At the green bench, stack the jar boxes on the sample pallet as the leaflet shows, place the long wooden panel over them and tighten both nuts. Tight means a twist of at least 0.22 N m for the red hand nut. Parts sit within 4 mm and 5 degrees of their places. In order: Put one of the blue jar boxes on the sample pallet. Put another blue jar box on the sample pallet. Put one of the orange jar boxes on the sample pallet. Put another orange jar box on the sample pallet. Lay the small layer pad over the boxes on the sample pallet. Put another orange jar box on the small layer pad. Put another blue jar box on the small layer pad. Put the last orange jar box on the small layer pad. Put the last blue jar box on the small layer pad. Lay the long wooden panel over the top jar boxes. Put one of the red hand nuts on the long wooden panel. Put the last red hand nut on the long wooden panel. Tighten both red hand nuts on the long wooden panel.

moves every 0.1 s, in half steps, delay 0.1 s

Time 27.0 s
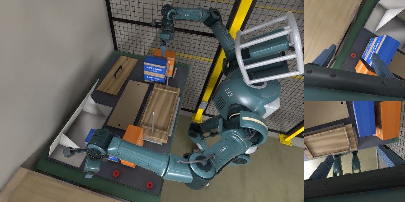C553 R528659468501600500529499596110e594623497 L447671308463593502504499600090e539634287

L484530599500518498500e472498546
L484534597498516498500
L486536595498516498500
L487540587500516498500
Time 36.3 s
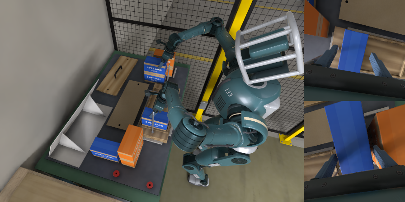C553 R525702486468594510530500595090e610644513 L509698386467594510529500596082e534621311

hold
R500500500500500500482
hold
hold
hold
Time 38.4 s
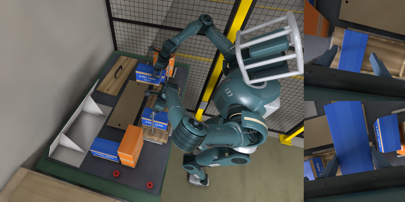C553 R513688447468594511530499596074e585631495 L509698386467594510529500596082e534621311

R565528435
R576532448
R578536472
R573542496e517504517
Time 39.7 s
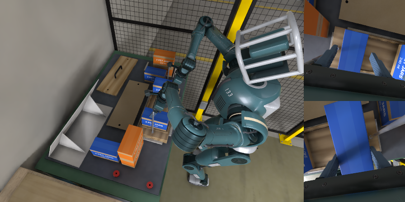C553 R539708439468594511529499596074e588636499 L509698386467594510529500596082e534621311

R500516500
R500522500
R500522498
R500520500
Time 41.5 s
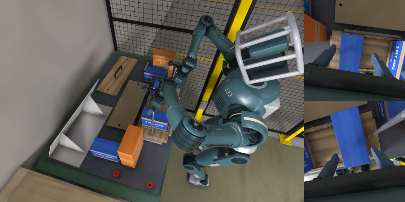C553 R541701440469594511533500594082e593632501 L506693390472595514545500589090e534622311

R558424551497520492500 L470458498496538494500
R566434557497520492500 L467462485494536494500
R566442557497520492500 L468468475494536494500
R560452553497518492500 L468470469494538496500
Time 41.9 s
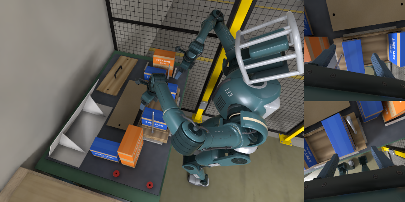C553 R552686449475596512545501589082e605630507 L501685389480597517565500576090e533624309

R543466540498514494500 L469474461494538496500
R528480524500508494500e533500509 L471480458492536495500
R513492511500504496500 L474484454492536495500
R504498504 L474484452492538497500e503504488
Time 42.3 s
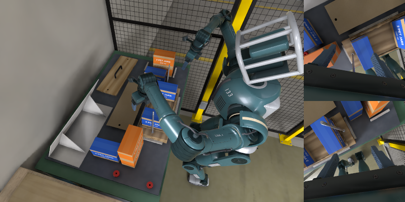C553 R562678458480597512554500584082e618631511 L494679381489598516583500555090e533627305

L476488452492538497500
L476492450492536497500
L478498448492536497500
L480502446490536499500
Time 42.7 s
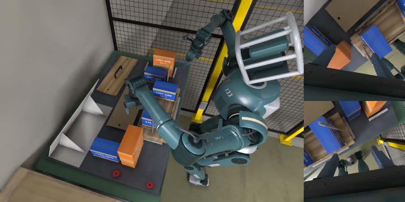C553 R562678458481597512555500584082e618631511 L489677371496599513595500530090e533628302

L482510444490536499500
L486516447490538499500
L490524449492538499500
L494530453492536501500
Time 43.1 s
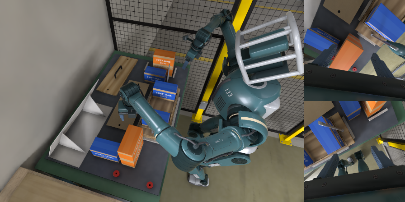C553 R562678458481597513555500584082e618631511 L485678359500600507600500502090e534631299

L497536462492534501500
L500538472492530501500e503510486
L501530484494522502500e503504492
L499520492496514502500
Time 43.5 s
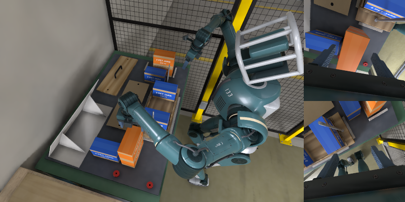C553 R562678458481597513555500584082e618631511 L484687350500600501597500475090e535635294

L500510498
L500504500500502500500
hold
hold
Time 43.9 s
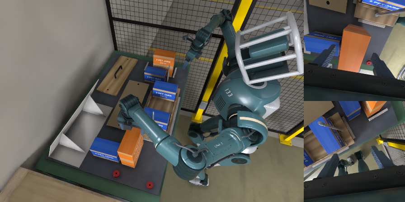C553 R562678458481597513555500584082e618631511 L484689349500600500595500470090e534635294

L500512502
L500526502500500498500
L500540502
L498548502
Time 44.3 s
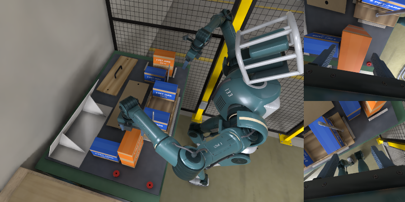C553 R562678458481597513555500584082e618631511 L484692350500600500595500470090e534637294

L500544500
L500532500
L500516500
hold
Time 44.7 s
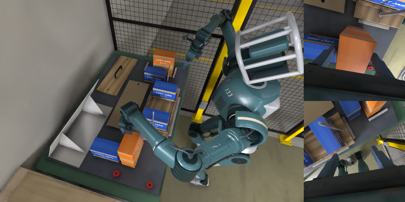C553 R562678458481597513555500584082e618631511 L484701350500600500595500470090e533640294

hold
L500500500500500500482
hold
hold
hold
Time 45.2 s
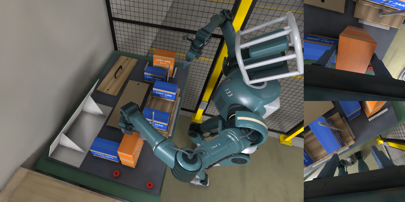C553 R562678458481597513555500584082e618631511 L484701350500600500595500470077e533640294

hold
hold
L500486500
L500470502
L499450510
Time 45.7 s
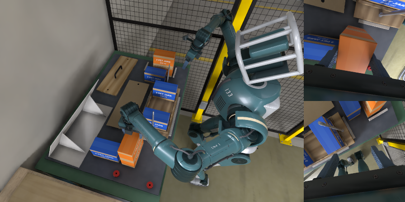C553 R562678458481597513555500584082e618631511 L484700350501600500595499470074e533640294

L502438524
L506438553e491464541
L510448581
L516464596
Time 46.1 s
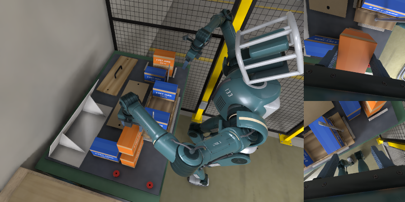C553 R562678458481597513555500584082e618631511 L484688356500600500595500470074e532635298

L524478602500498500500
L530486603
L534490601
L540496600e492484576
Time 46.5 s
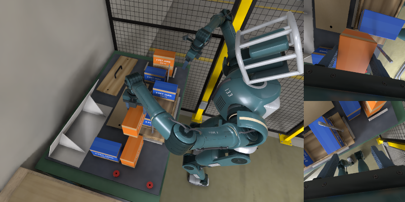C553 R562678458481597513555500584082e618631511 L489682377501600500596499471074e529630314

L542500600e498484574
L546500596
L551500594
L555504595
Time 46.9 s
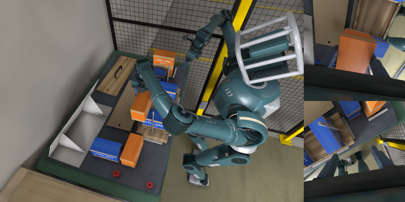C553 R562678458481597513555500584082e618631511 L499682399500600500596500471074e528628330

L557508591
L554512583
L549518568
L533524545
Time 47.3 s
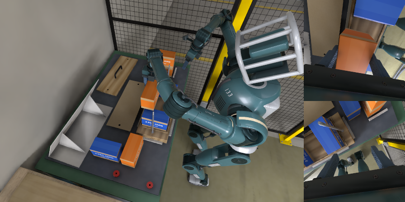C553 R562678458481597513555500584082e618631511 L511683418500600500596500471074e529628346

L516524521
L506514506
hold
L500500500
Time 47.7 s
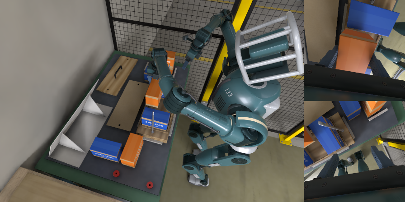C553 R562678458481597513555500584082e618631511 L515688424500600500596500471074e530630351

hold
L498502498
L498510498
L500522498
L500542498
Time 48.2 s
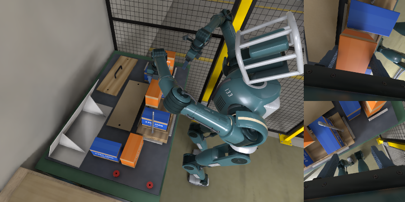C553 R562678458481597513555500584082e618631511 L515690424500600500596500471074e529631351

L500558500e494518504
L498568500
L500568500
L500562500
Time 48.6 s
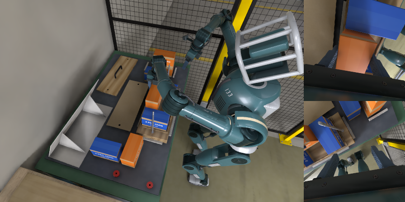C553 R562678458481597513555500584082e618631511 L515701424500600500596500471074e528634351

L500550500500500502500
L500536500
L500524500
L500516500
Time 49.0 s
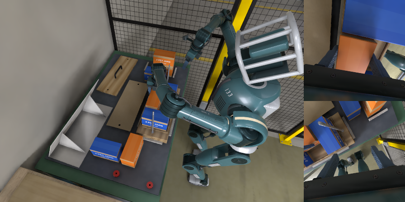C553 R562678458481597513555500584082e618631511 L515712424499600500596501471074e527640352

L500510500500500500508
L500506500
L500502500
hold
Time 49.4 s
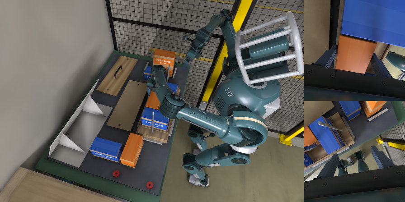C553 R562678458481597513555500584082e618631511 L515715424499600500596501471082e527641353

hold
hold
R498500504500504500508 L500486500
R495500508500510500500 L500470500
R491500513500520498500 L502446496500498500500
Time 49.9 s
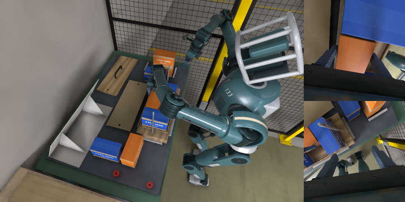C553 R562678459481597513557500582090e618631511 L515713424499600500596501471082e527641352

R488500519498528498500 L505428486500494500500
R486502523498532498500 L515422465500492500500
R484502527498536498500 L525422444500490498500
R482502527498536498500 L530428428500490498500e510446427
